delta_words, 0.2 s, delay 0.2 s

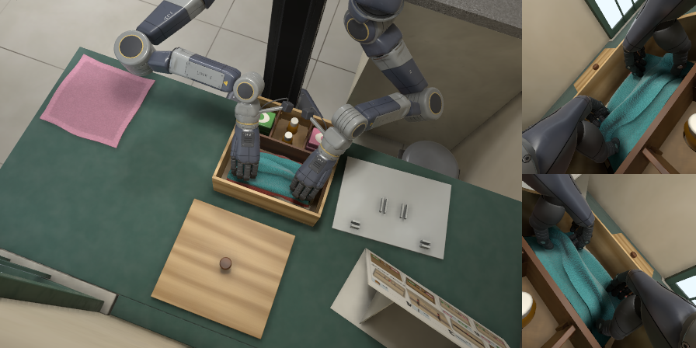R 40 1086 447, -2 100 -5, 1 -5 -100, 52, tips 15 14 124, 21 81 125, 4 81 125, -13 81 121, -28 83 109. L 188 1087 395, -2 100 -5, 63 5 77, 36, tips 16 -25 123, 20 -75 125, 4 -78 125, -12 -77 121, -28 -79 109. Base. Camera 1130, 6 93 36, 100 -7 0

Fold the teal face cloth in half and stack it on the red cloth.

R right 1 down 1 away 3 tipaway 0 open 21t500488500i500508501m500509500r500507500l500506500 L right 1 away 2 tipaway 0 open 37t499523501i501484500m500489501r500488500l501493500 B500500500
